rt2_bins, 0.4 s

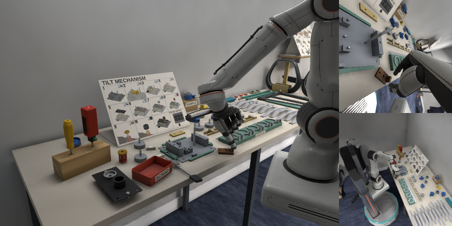R 349 -50 53, -43 -19 -88, 36 -93 2, 18, tips 21 39 176, 22 95 178, 9 62 105, -14 57 93, -30 56 84. Base. Camera 121 881 476, 47 -83 -31, -87 -50 1

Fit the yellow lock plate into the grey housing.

0 128 128 133 128 128 128 221 128 128 128 128 128 128 128 128 128 128 128 129 128 128 128 128 128 128
